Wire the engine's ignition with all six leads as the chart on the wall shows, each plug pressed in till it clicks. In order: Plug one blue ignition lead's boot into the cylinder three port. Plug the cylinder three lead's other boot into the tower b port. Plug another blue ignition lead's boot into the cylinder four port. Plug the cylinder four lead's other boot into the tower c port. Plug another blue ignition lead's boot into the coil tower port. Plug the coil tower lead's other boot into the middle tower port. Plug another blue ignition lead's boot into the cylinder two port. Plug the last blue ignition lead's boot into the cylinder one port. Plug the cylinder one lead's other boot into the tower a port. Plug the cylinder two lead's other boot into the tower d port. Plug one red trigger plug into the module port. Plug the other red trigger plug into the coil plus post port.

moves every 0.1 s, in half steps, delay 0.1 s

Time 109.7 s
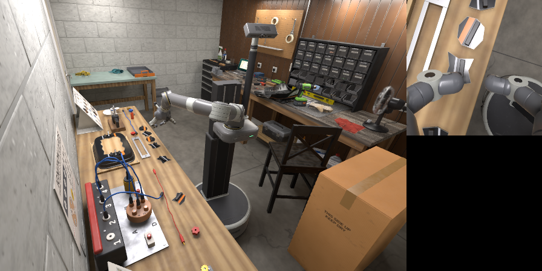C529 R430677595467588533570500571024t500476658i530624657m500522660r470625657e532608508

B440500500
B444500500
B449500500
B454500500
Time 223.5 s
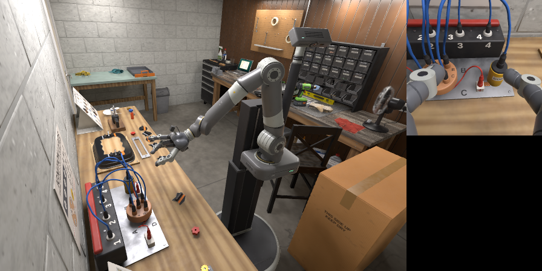C529 R456653464420547463458499591076t500450676i530625657m500549678r470625657e581550490

hold
hold
hold
hold
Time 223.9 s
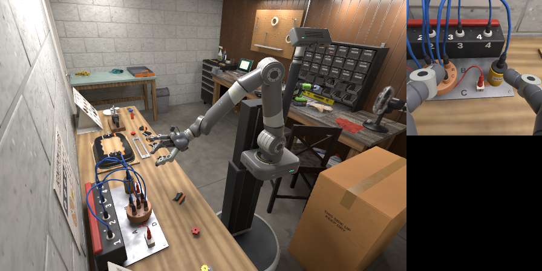C529 R456653464420547463458499591076t500450676i530625657m500549678r470625657e581550490

done
